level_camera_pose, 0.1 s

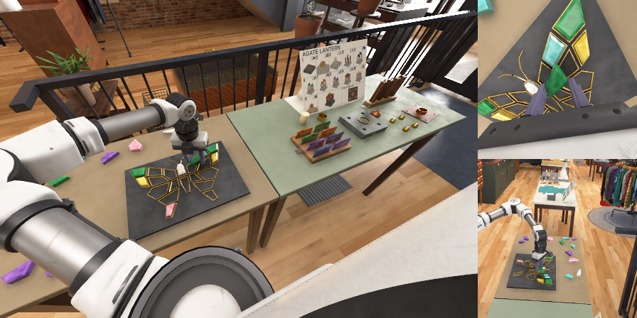R -160 509 428, 0 100 0, 100 0 -6, 43. Base. Camera 574, 0 76 65, 100 0 0
R460627357500600500600500494043 B500500500

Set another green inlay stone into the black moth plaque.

R466628359500600500599500487031
